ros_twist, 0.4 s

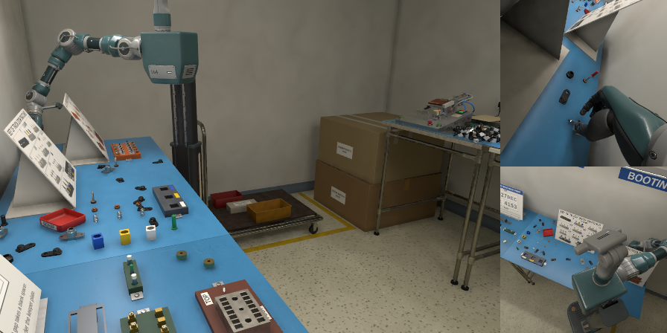R 313 -547 951, 2 -6 -100, 80 60 -2, 7, tips 15 31 125, 15 63 125, 6 44 74, -10 40 66, -22 40 59. Base. Camera 1547 970 1389, -89 -34 -30, -36 93 1

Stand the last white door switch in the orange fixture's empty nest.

twist: {linear: {x: -0.004, y: 0.000, z: -0.013}, angular: {x: 0.02, y: -0.03, z: -0.01}}
gripper: {position: 0.007}
thumb: {thumb_x: 0.000, thumb_y: 0.000, thumb_z: 0.000}
index: {index_x: 0.000, index_y: 0.000, index_z: 0.000}
middle: {middle_x: 0.000, middle_y: 0.000, middle_z: 0.000}
ring: {ring_x: 0.000, ring_y: 0.000, ring_z: 0.000}
little: {little_x: 0.000, little_y: 0.000, little_z: 0.000}
cmd_vel: {linear: {x: 0.000, y: 0.000}, angular: {z: 0.000}}
